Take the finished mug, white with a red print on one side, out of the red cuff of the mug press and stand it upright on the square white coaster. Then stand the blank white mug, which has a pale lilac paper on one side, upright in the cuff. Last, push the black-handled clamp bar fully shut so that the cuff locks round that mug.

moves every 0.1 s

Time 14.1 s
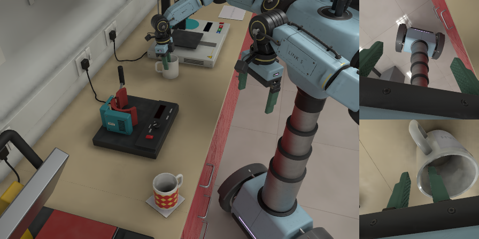C542 R489721591513599495532500595030e547636613 L555647434501600500454501589110e603608379

R501512500
R501507500
R500503500
hold
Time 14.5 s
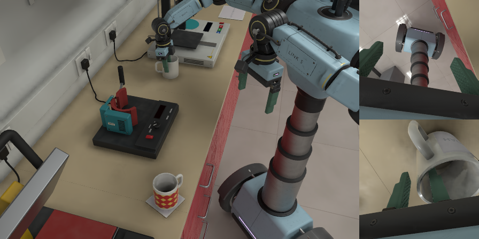C542 R489724591513599495532500595030e547637613 L555647434501600500454501589110e603608379

hold
R500500500500501500470
hold
R500500500500500500500
hold
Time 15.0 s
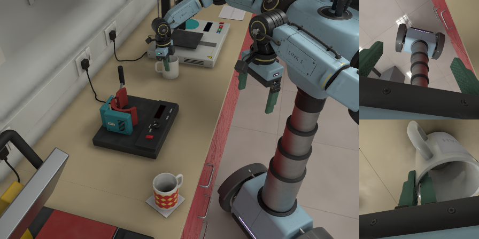C542 R489724591513599496533500594006e547637613 L555647434501600500454501589110e603608379

hold
hold
hold
R499497500
R499493500
